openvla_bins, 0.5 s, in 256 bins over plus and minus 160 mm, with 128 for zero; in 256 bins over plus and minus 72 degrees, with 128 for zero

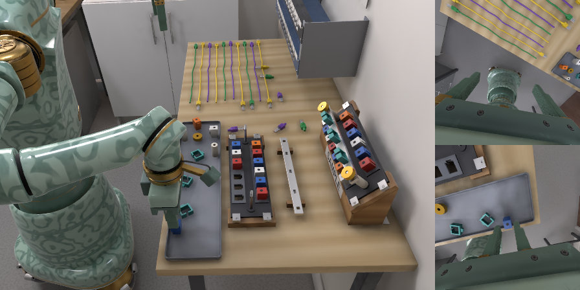R -87 140 698, 4 75 66, -2 67 -75, 26. L -167 -368 1018, 4 74 67, 27 63 -72, 110. Camera 625, -4 -74 -67

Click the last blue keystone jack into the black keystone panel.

129 141 140 128 128 129 61 128 128 128 128 128 128 255
